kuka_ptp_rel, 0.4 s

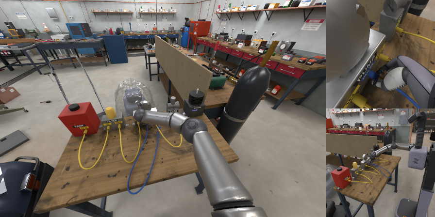R joints 93 10 67 60 71 68 -17, 670 -26 54, 53 36 -77, 3 -91 -41, 6, tips 11 26 104, 13 53 106, 5 37 53, -8 37 47. Torso joints 771. Base. Camera 134 -20 614, 75 -17 -64, -22 -98 0

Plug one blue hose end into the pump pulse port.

PTP_REL {A1 0.05, A2 0.09, A3 -0.02, A4 0.16, A5 -0.01, A6 0.00, A7 0.07}
GRIP(15.4)
SET_thumb({thumb_x 0.4, thumb_y -5.0, thumb_z 0.2})
SET_index({index_x -0.5, index_y 7.0, index_z -0.7})
SET_middle({middle_x 0.1, middle_y -0.5, middle_z 4.1})
SET_ring({ring_x 0.0, ring_y -2.1, ring_z 4.5})
SET_base({forward -0.3, left -0.1, turn_left -0.02})
